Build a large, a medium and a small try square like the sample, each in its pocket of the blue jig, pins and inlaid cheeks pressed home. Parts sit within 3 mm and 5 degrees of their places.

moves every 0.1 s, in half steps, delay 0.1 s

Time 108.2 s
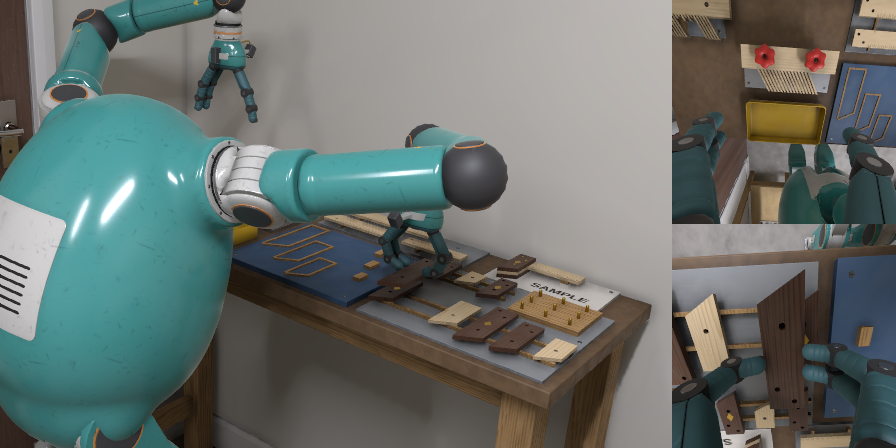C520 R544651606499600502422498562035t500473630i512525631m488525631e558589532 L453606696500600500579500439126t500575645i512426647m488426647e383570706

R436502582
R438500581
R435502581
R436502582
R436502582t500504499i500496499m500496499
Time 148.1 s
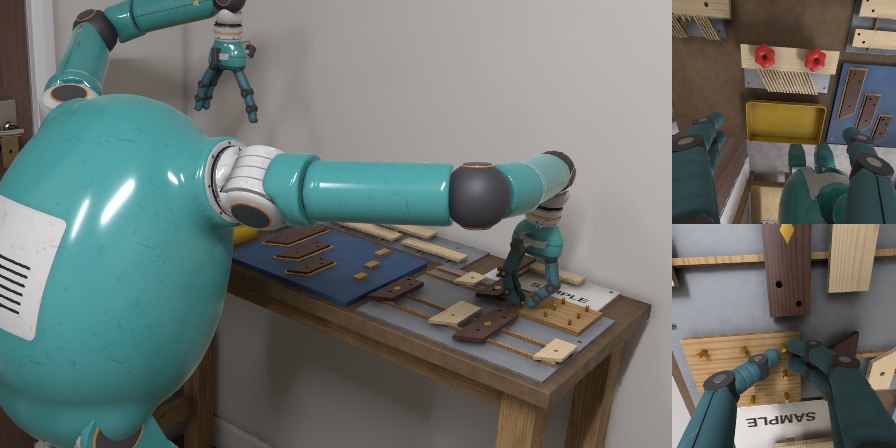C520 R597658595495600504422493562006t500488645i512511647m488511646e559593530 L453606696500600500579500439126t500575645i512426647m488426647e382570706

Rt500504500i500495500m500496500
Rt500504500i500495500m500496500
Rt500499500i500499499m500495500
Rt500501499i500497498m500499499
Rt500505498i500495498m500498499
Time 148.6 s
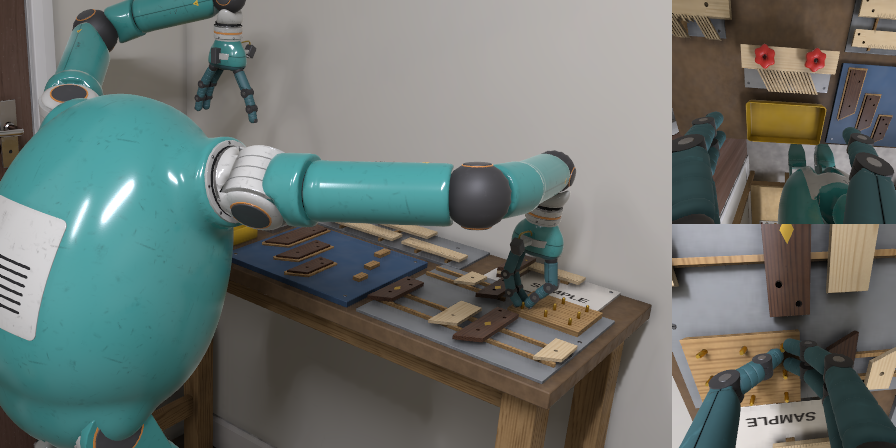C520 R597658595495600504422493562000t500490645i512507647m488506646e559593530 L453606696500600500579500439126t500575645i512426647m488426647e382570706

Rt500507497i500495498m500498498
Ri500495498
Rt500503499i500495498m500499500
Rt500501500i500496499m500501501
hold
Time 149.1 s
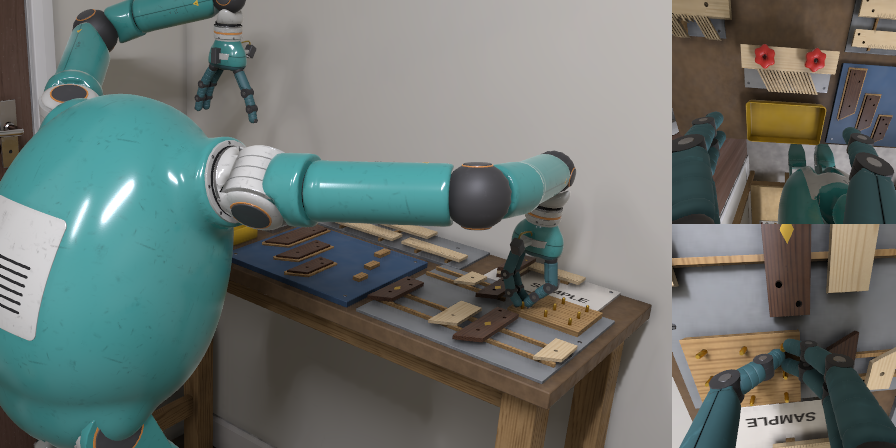C520 R597658595495600504422493562000t500492645i512507647m488505645e559593530 L453606696500600500579500439126t500575645i512426647m488426647e382570706

hold
R500496500i500496498m500501500
R500488500
R500472500
R496460505e497484500
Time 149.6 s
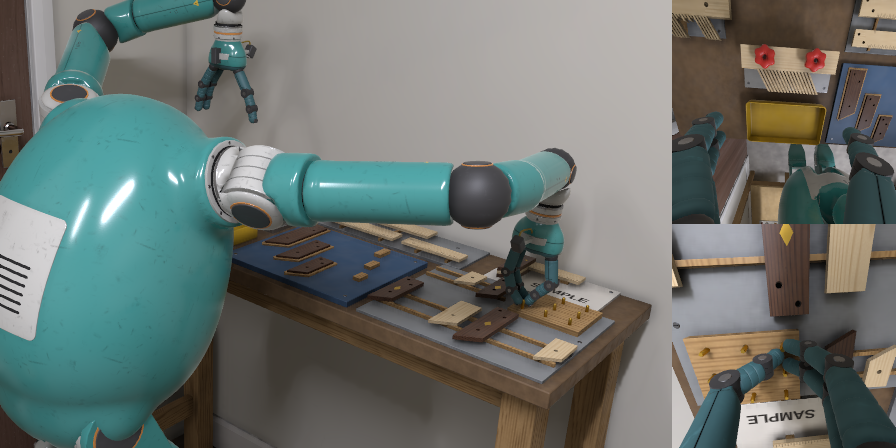C520 R597655595495600504422493562000t500491645i512507647m488506646e558592530 L453606696500600500579500439126t500575645i512426647m488426647e382570706

R476458524e499482507
R451464543e505494514
R435478558499500502500e508510522
R426494566e512514530
R422500568
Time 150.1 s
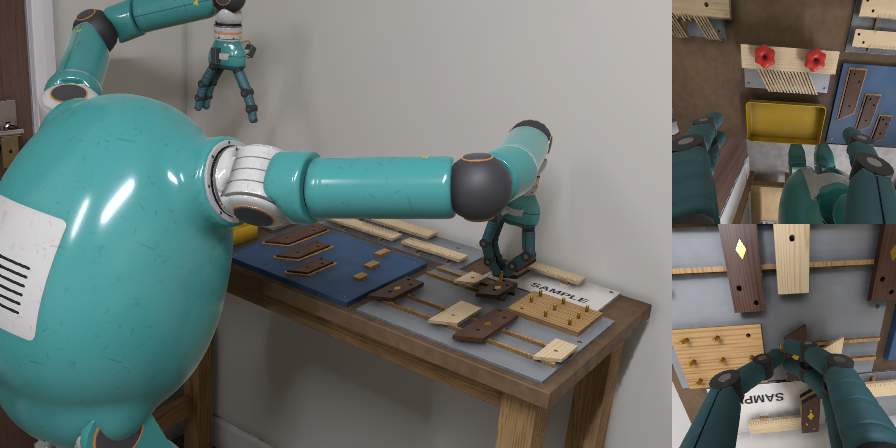C520 R585647605494600504422493562000t500491645i512507647m488506646e559591533 L453606696500600500579500439126t500575645i512426647m488426647e382570706

R422498568
R422500568
R423500570
R423500570
R423500570
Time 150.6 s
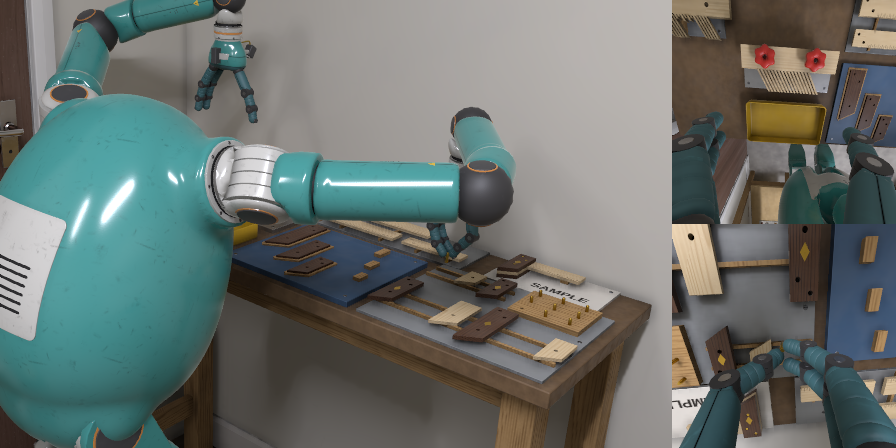C520 R564647624494600504422493562000t500491645i512507647m488506646e563597546 L453606696500600500579500439126t500575645i512426647m488426647e383570706

R422500568
R422500568
R422500568e494512586
R423500570
R423498570
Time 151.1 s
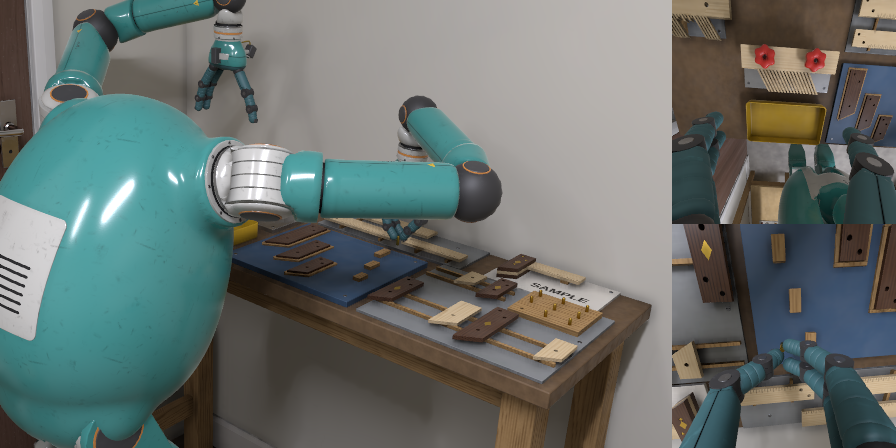C520 R542647643494600504422493562000t500491645i512507647m488506646e563603567 L453605696500600500579500439126t500575645i512426647m488426647e383570706

R422500568499500502500
R422500568
R422500568
R422500568
R425500568
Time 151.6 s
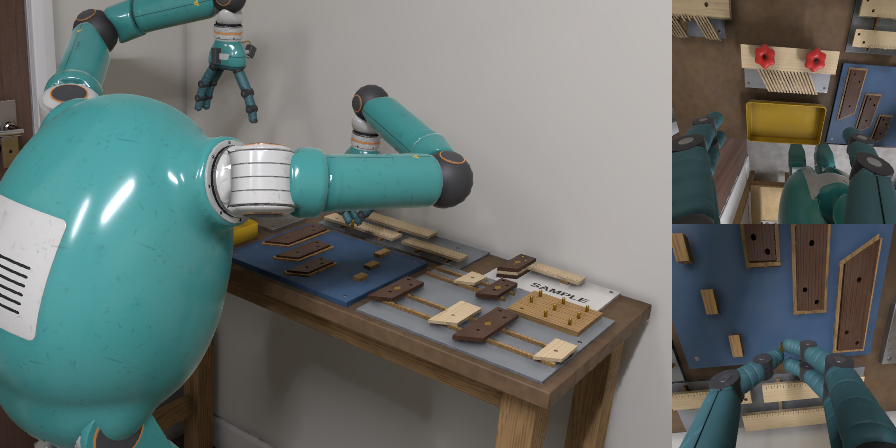C520 R520646662493600503422493562000t500491645i512507647m488506646e556606592 L453606696499600500579500439126t500575645i512426647m488426647e383570706

R427502565e454494576
R436506557
R456518537
R477526520
R492524507
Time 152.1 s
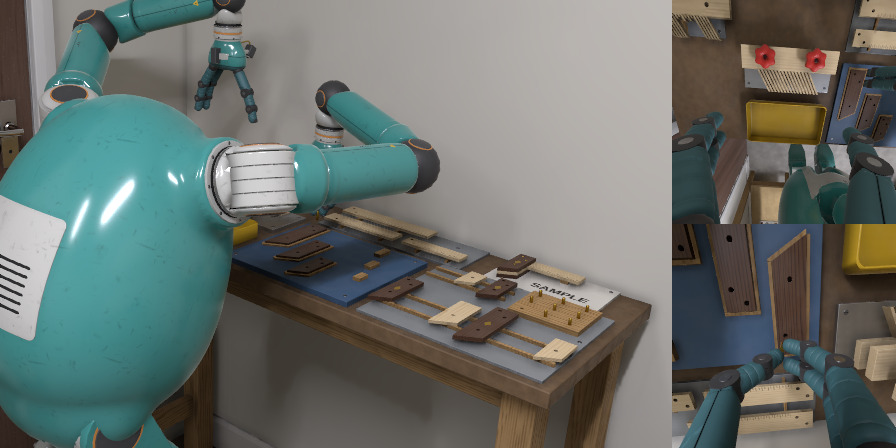C520 R503649676493600502422493562000t500491645i512507647m488506646e545607610 L453606696500600500579500439126t500575645i512426647m488426647e383570706

R499514502
hold
hold
hold
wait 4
R497506498
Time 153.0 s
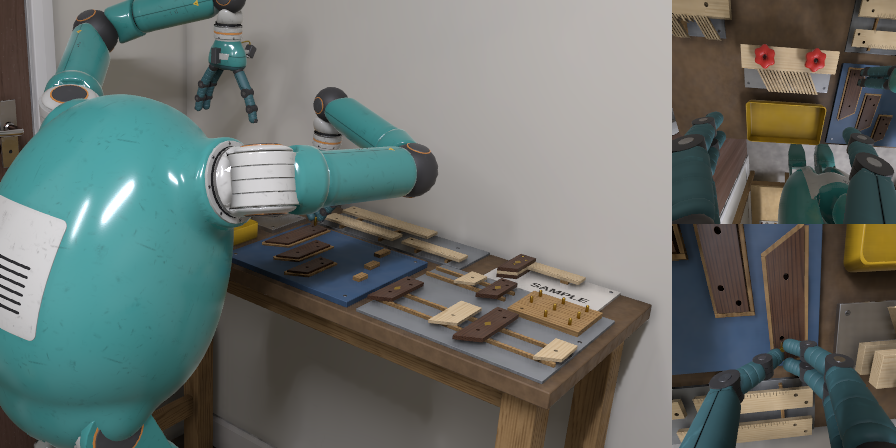C520 R503652677493600503422493562000t500491645i512507647m488506646e544609611 L453606696500600500579500439126t500575645i512426647m488426647e383570706

R495510496
R497510498
R498510499
R500508500
R500506500
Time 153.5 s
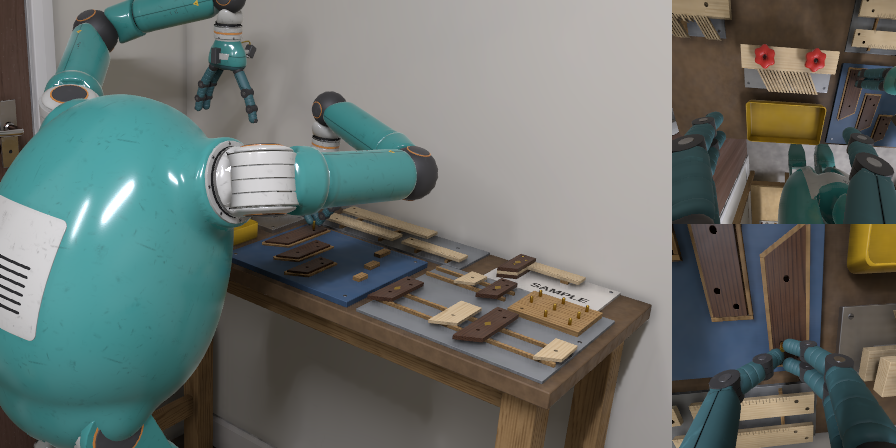C520 R502654676493600503422493562000t500491645i512507647m488506646e544610611 L453606696500600500579500439126t500575645i512426647m488426647e383570706

R500504500
R500504500
hold
hold
hold
